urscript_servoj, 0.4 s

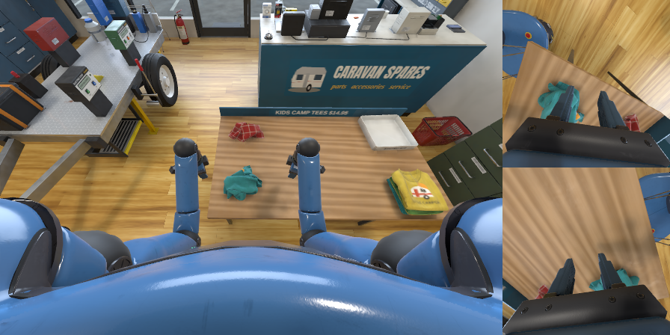R joints -3 6 115 0 -113 -68, 477 -195 177, 14 0 -99, -93 34 -13, 45. L joints 2 6 115 0 -113 -72, 476 229 177, 14 0 -99, 93 34 13, 45. Torso joints 761. Base. Head 0 60. Camera 97 3 870, 50 0 -87, 0 -100 0
servoj([-0.0491, 0.1046, 2.0018, -0.0038, -1.9687, -1.1798]) # right
rq_move(134) # right
servoj([0.0302, 0.1009, 2.0070, 0.0009, -1.9687, -1.2509]) # left
rq_move(132) # left
set_torso([0.761])
set_base([0.000, 0.000, 0.0000])
set_head([-0.0011, 1.0471])

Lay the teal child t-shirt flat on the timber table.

servoj([-0.0473, 0.1050, 2.0007, -0.0025, -1.9682, -1.1810]) # right
servoj([0.0285, 0.1015, 2.0062, -0.0003, -1.9688, -1.2497]) # left
set_base([0.000, 0.008, -0.0002])
set_head([0.0010, 1.0474])
